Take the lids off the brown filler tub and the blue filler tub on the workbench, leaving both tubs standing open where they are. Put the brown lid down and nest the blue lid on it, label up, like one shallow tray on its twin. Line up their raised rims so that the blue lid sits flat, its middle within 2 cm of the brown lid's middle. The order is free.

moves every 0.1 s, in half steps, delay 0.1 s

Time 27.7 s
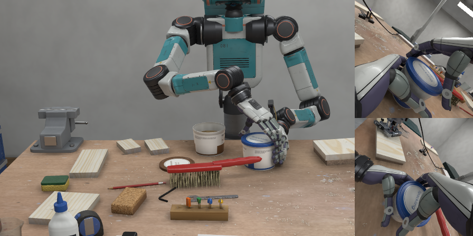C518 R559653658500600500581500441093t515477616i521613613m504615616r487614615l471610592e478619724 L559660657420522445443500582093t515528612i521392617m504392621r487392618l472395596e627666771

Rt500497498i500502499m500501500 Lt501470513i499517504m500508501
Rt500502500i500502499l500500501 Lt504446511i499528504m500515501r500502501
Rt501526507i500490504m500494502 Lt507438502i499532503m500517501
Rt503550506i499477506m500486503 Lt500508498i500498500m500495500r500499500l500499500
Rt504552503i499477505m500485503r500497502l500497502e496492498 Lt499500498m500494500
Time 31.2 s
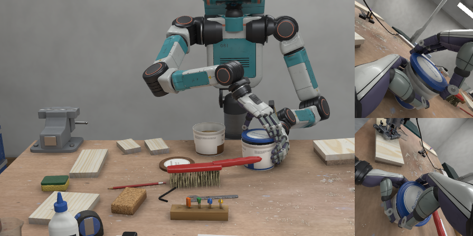C518 R559648658500600500581500441093t515489622i522610615m505612619r488612615l471603597e478616722 L559660657419522445443500582093t516509623i521396619m504399623r488400619l472404601e627666771

hold
L500500500
R500498500t500561492i498461505m500477503r501489504 Lt501444494i499529505m500517501r500508502
R500492500 Lt500481503i500509503m500506501r500503501
R500482500 Lt500501500i501500500m500499500r500499500
R500474500 Li500499500l500499500
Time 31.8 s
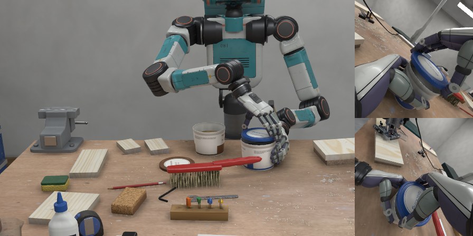C518 R559646658500600500581500441093t515489622i522610615m505612619r488612615l471603597e478615722 L559660657420522445443500582093t516512622i521395619m504398623r488400620l472404601e627666771

R496468501 L501498501t500499500i500499499m500498500r500498500
R476468504 L510492507t500499500i500499499l500498499
R452470504 L519484515t500501499i500497498m500497499r500497500l500497499
R423478507t501560492r501488504 L532474525t498505497i500494496m500491496r500492497l500493496e548486513
R403488512 L542462535t499509494i500491494m500488493r500486493l500488492
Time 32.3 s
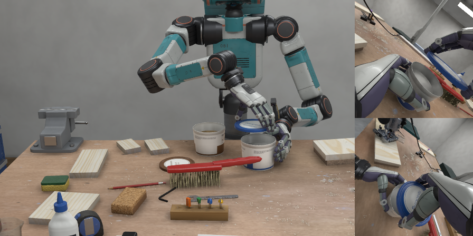C518 R549639659500600500581500441093t515489622i522610615m505612619r488612615l471603597e470612724 L563657660419522445444500583093t515514621i522391617m504393622r487395619l472400599e632664773

R394496510 L544448541t502512494i500489492m500487492r500485491l499486489
R394498507 L540434545t500510494i500490491m500488492r500486491
R392498509 L527430543t500510492i500490490m500489491r500492493l498491492
R394500510e434492544 L513436537t499510492i500490490m500489491r500492493l498492491e537476501
R392506509 L504448527t502510492i500492493m500491492r500491492l497491489
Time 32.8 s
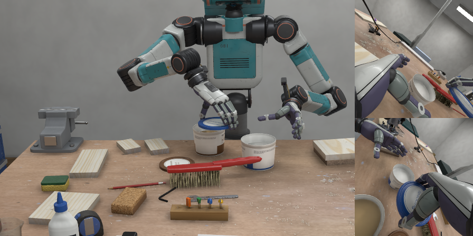C518 R520638662500600499581499441093t515489622i522610615m505612619r488612616l471603597e450612736 L572640671420522445443499582093t511530612i522374603m504373608r487376606l470382585e646658777

R392512509 L500462517i500496496r500492493
R401530509t501559493m500476503r502488504 L500480508t501503496m500498497
R412550509 L500494503t500501498
R438566504
R463572502
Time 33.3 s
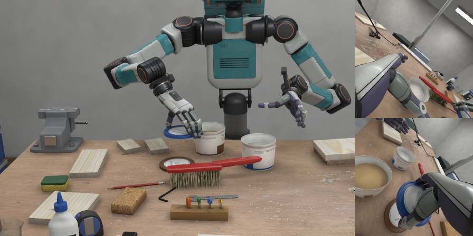C518 R495649664500600500581500441093t515489622i522610615m505612619r488612616l471603597e439615748 L572635673420522445443500582093t515537605i522370599m504368603r487368599l468376577e648656776

R486560502t501558493i498460505r501487504
R497542503 L500498503
R501522501
R500506500
R499498501
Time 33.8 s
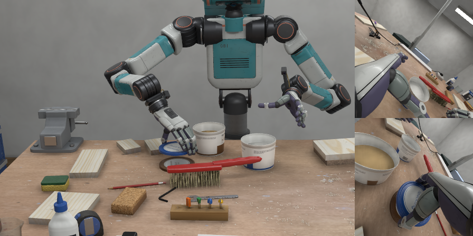C518 R493659664500600500581500441093t516489622i521610615m504612619r487611616l471603597e439619750 L572635673420522445443500582093t515537605i522370599m504368603r487368599l468376577e648656776

R499498501
R500502500
R501512499
R501524499
R501530499
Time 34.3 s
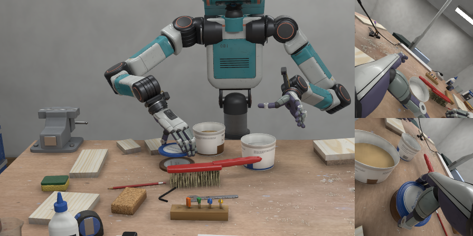C518 R493662664500600500581500441093t517489622i521610615m504612619r487611616l471603597e440620750 L572635673420522445443500582093t515537605i522370599m504368603r487368599l468376577e648656776

R501530499
R501522499
R500516500t502545499i499470505m501483503r502491503
R499510501t499516502i499490503m500494501r501497501
R500508503t499500500i500501500m500501500r500501500e497496500
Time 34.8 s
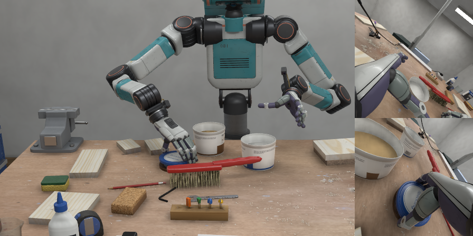C518 R493668664500600500581500441093t519488622i521611615m504612619r488611616l471603597e441623750 L572635673420522445443500582093t515537605i522370599m504368603r487368599l468376577e648656776

R500506500t498499500m500501500r500501499l500501499
R500504500t498500500i500499500m500500499l500502499
R500504503t499501500i500500499m500500499r500501499l500502499
R500502503t499500499i500502498m500503498r500503498l500503498 L501498501
R500502500t499495496i500506495m500507495r500507495l500507495 L501500499
